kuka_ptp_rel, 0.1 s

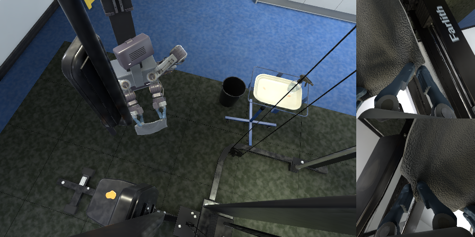R joints 156 19 67 120 65 3 -37, 420 -79 382, 83 6 -55, -43 71 -56, 4. L joints 157 15 66 117 63 1 -35, 421 60 382, 83 -6 -55, 43 71 57, 4. Torso joints 190. Base. Camera 922 -73 1526, -36 17 -92, 37 93 3

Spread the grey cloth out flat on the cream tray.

R: PTP_REL {A1 -0.05, A2 0.01, A3 0.04, A4 0.02, A5 0.05, A6 0.04, A7 0.01}
R: GRIP(5.6)
L: GRIP(6.3)
SET_torso({t1 -9.1})
